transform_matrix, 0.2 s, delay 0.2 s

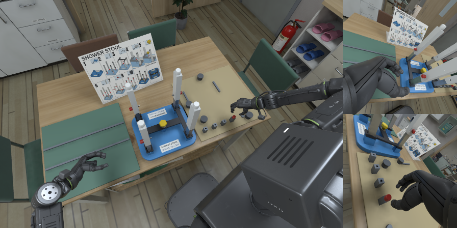R 298 -396 847, 0 2 -100, 93 37 1, 30, tips 12 18 104, 20 60 105, 5 60 105, -8 34 55, -18 33 50. L 462 276 997, -34 -83 -44, -91 17 39, 36, tips 13 -15 104, 19 -63 106, 5 -64 105, -8 -34 55, -18 -33 50. Base. Camera 182 183 1683, 35 -31 -88, -63 -77 2
right matrix: -0.369 0.929 0.002 0.298 0.929 0.369 0.022 -0.396 0.020 0.010 -1.000 0.847; gripper: 0.030; thumb: 0.012 0.018 0.104; index: 0.020 0.060 0.105; middle: 0.005 0.060 0.105; ring: -0.008 0.034 0.055; little: -0.018 0.033 0.050
left matrix: 0.248 -0.905 -0.345 0.462 -0.529 0.172 -0.831 0.276 0.812 0.389 -0.436 0.997; gripper: 0.036; thumb: 0.013 -0.015 0.104; index: 0.019 -0.063 0.106; middle: 0.005 -0.064 0.105; ring: -0.008 -0.034 0.055; little: -0.018 -0.033 0.050
base: 0.000 0.000 0.000

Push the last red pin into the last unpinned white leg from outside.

right matrix: -0.372 0.928 -0.008 0.297 0.928 0.372 0.003 -0.394 0.006 -0.007 -1.000 0.844; thumb: 0.012 0.019 0.104; ring: -0.009 0.034 0.055
left matrix: 0.249 -0.905 -0.345 0.462 -0.529 0.171 -0.831 0.275 0.811 0.389 -0.436 0.997; thumb: 0.013 -0.014 0.104; little: -0.017 -0.033 0.050
